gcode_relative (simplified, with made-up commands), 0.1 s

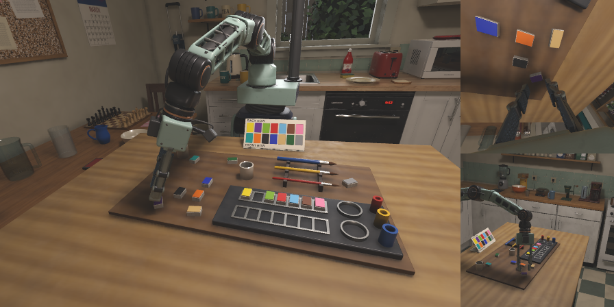R 782 -100 66, 20 -34 -92, 84 55 -2, 42. Base. Camera 1168 230 383, -84 -30 -45, -32 95 -4

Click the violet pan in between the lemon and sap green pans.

G4 P0
